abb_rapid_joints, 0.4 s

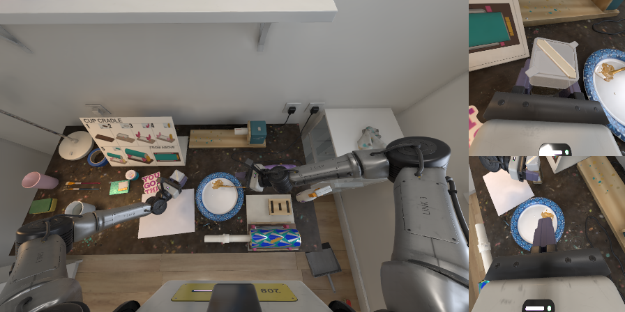R joints 75 37 -124 120 -11 -19 -104, 373 -23 232, 21 79 -57, 97 -25 0, 0. L joints 29 53 -96 88 -88 -41 -32, 410 284 57, 84 -44 -33, -46 -89 0, 45. Torso joints 581. Base. Head 0 69. Camera 216 0 865, 36 0 -93, 0 -100 0
T_ROB_R: MoveAbsJ [75.2,36.9,-124.1,119.8,-10.7,-18.7,-104.1], vmax, fine, tool0;
T_ROB_R: g_MoveTo 0.0;
T_ROB_L: MoveAbsJ [28.7,53.4,-95.8,87.6,-87.5,-40.9,-32.4], vmax, fine, tool0;
T_ROB_L: g_MoveTo 44.5;
Set_torso [581.5];
Set_base [0.0,0.0,0.0];
Set_head [0.0,68.7];

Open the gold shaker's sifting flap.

T_ROB_R: MoveAbsJ [75.4,36.9,-124.1,119.9,-10.6,-18.7,-104.1], vmax, fine, tool0;
T_ROB_L: MoveAbsJ [33.2,56.6,-95.8,100.5,-82.7,-33.2,-43.0], vmax, fine, tool0;
T_ROB_L: g_MoveTo 34.8;
